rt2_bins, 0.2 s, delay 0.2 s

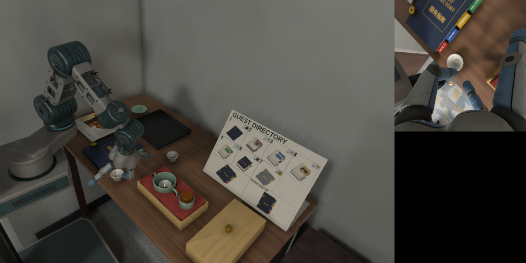R 320 -166 868, 1 37 -93, 0 -93 -37, 24, tips 0 -21 157, 124 0 138, 0 22 157, -124 0 138. Base. Camera -27 -922 1651, 57 58 -59, 75 -66 7

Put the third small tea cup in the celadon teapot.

0 128 135 112 128 130 128 217 128 128 128 128 128 128 128 128 128 128 128 128 128 128 128
